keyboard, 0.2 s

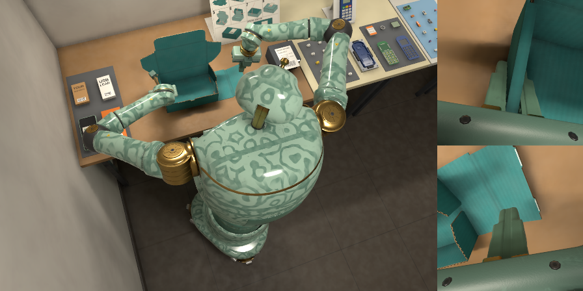R 148 1139 786, -9 100 -1, 99 10 9, 0. L -190 1221 711, -16 83 54, 96 -1 29, 9. Base. Camera 2046, 4 93 36, 100 -4 0

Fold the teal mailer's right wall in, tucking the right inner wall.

R> d20 f7 w9 q7 j1 L> x1
